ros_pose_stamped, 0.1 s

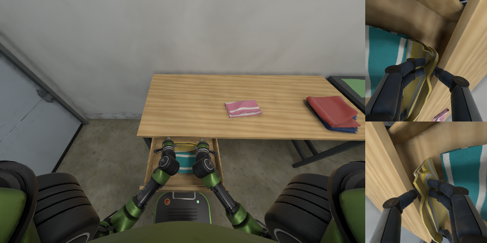R 425 -107 808, 50 0 -86, -84 21 -49, 4, tips 0 -11 143, 12 11 145, -12 9 144. L 437 77 807, 50 0 -87, 85 21 49, 3, tips 0 11 143, 12 -9 144, -12 -9 144. Base. Head 0 54. Camera 104 0 1534, 58 0 -81, 0 -100 0
right_pose: {position: {x: 0.4252, y: -0.1067, z: 0.8081}, orientation: {x: -0.606, y: 0.752, z: -0.163, w: 0.203}}
right_gripper: {position: 0.0040}
right_thumb: {thumb_x: 0.0000, thumb_y: -0.0113, thumb_z: 0.1433}
right_index: {index_x: 0.0115, index_y: 0.0108, index_z: 0.1445}
right_middle: {middle_x: -0.0115, middle_y: 0.0088, middle_z: 0.1444}
left_pose: {position: {x: 0.4370, y: 0.0765, z: 0.8066}, orientation: {x: 0.608, y: 0.750, z: 0.164, w: 0.200}}
left_gripper: {position: 0.0029}
left_thumb: {thumb_x: 0.0000, thumb_y: 0.0112, thumb_z: 0.1434}
left_index: {index_x: 0.0115, index_y: -0.0087, index_z: 0.1444}
left_middle: {middle_x: -0.0115, middle_y: -0.0089, middle_z: 0.1444}
base: {forward: 0.0000, left: 0.0000, turn_left: 0.000}
head: {pan: 0.001, tilt: 0.950}

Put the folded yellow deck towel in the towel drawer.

right_pose: {position: {x: 0.4050, y: -0.1076, z: 0.7925}, orientation: {x: -0.607, y: 0.753, z: -0.159, w: 0.198}}
right_gripper: {position: 0.0000}
right_thumb: {thumb_x: 0.0000, thumb_y: 0.0066, thumb_z: 0.1343}
right_index: {index_x: 0.0115, index_y: -0.0016, index_z: 0.1394}
right_middle: {middle_x: -0.0115, middle_y: -0.0031, middle_z: 0.1395}
left_pose: {position: {x: 0.4248, y: 0.0764, z: 0.7910}, orientation: {x: 0.609, y: 0.752, z: 0.160, w: 0.195}}
left_gripper: {position: 0.0000}
left_thumb: {thumb_x: 0.0000, thumb_y: -0.0066, thumb_z: 0.1340}
left_index: {index_x: 0.0115, index_y: 0.0030, index_z: 0.1387}
left_middle: {middle_x: -0.0115, middle_y: 0.0034, middle_z: 0.1393}
base: {forward: -0.0001, left: 0.0000, turn_left: 0.000}
head: {pan: -0.002, tilt: 0.950}
